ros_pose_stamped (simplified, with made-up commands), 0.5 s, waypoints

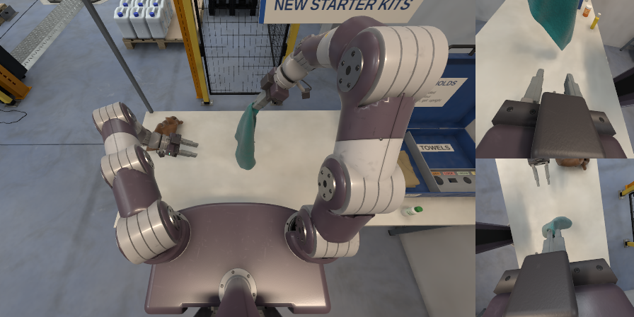R 473 -68 1264, 7 50 -87, 100 0 8, 3. L 458 202 982, 0 -88 -48, -100 0 -1, 43. Base. Head 0 62. Camera 8 1 1751, 47 0 -88, 0 -100 0
right_pose: {position: {x: 0.4731, y: -0.0679, z: 1.2637}, orientation: {x: -0.676, y: -0.690, z: -0.210, w: 0.152}}
right_gripper: {position: 0.0026}
left_pose: {position: {x: 0.4584, y: 0.2020, z: 0.9825}, orientation: {x: 0.604, y: -0.611, z: 0.364, w: 0.358}}
left_gripper: {position: 0.0434}
base: {forward: 0.0000, left: 0.0000, turn_left: 0.000}
head: {pan: -0.001, tilt: 1.084}

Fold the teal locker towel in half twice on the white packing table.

right_pose: {position: {x: 0.4730, y: -0.0679, z: 1.2639}, orientation: {x: -0.676, y: -0.690, z: -0.210, w: 0.153}}
right_gripper: {position: 0.0000}
left_pose: {position: {x: 0.4585, y: 0.2020, z: 0.9824}, orientation: {x: 0.604, y: -0.611, z: 0.364, w: 0.358}}
